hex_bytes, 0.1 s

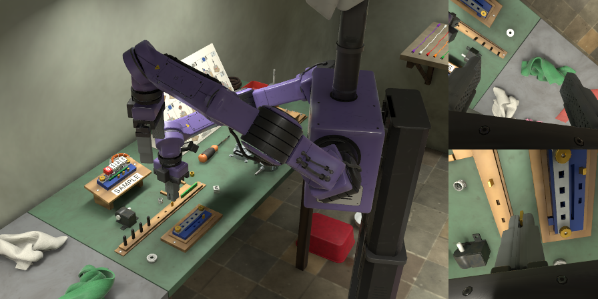R -164 995 1254, -1 100 0, 82 1 -57, 3. L -173 677 1039, 0 100 0, -15 0 -99, 94. Base. Camera 1916, -1 55 83, 100 1 0

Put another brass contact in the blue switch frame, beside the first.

80786E7FE800800800FFF800800800800800800000800800800
